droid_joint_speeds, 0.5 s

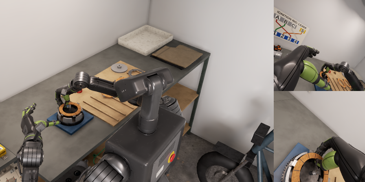R joints 59 33 -48 93 38 -82 41, 602 -176 79, 3 2 -100, 100 2 3, 9, tips 14 35 124, 23 58 125, 6 59 125, -10 43 56, -22 42 51. L joints 23 46 -3 140 65 -50 80, 408 108 304, 16 -96 -24, -97 -10 -24, 96, tips 15 12 123, 21 -106 124, 4 -106 125, -13 -107 122, -28 -104 102. Torso joints 381. Base. Camera -335 732 1107, 40 -71 -58, -84 -54 9

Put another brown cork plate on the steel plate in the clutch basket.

[0.01, -0.01, -0.02, 0.01, -0.04, -0.04, 0.04, 1.00, 0.000, 0.000, 0.000, 0.000, 0.000, 0.000, 0.000, 0.000, 0.000, 0.000, 0.000, 0.000, 0.000, 0.000, 0.000, 0.00, 0.00, 0.00, 0.00, 0.00, 0.00, 0.00, 0.00, 0.000, 0.000, 0.000, 0.000, 0.000, 0.000, 0.000, 0.000, 0.000, 0.000, 0.000, 0.000, 0.000, 0.000, 0.000, 0.000, 0.000, 0.000, 0.000]
